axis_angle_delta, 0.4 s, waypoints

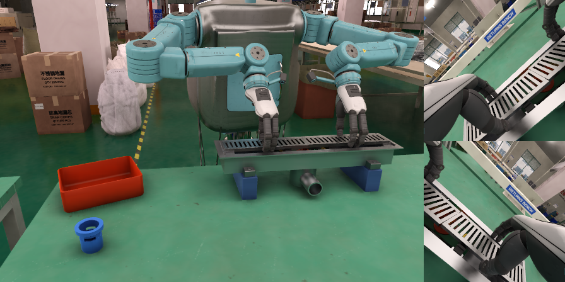R 468 -107 128, 3 0 -100, 98 -18 3, 55, tips 15 11 124, 21 82 125, 4 82 125. L 504 108 128, 2 -1 -100, -98 17 -2, 55, tips 15 -10 125, 21 -79 125, 4 -79 126. Base. Camera 1185 -457 438, -90 26 -36, 28 96 -1

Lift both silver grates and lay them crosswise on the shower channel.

right position: -0.3 -0.1 -0.3; rotation: 0.28 0.96 0.00 0.5; gripper: 5.0; thumb: 0.1 0.4 0.0; index: 0.0 0.0 0.0; middle: 0.0 0.0 0.0
left position: 0.1 -0.3 -0.4; rotation: 0.86 0.50 -0.04 0.7; gripper: 5.9; thumb: 0.1 0.4 -0.1; index: 0.0 -0.1 0.0; middle: 0.0 0.0 0.0
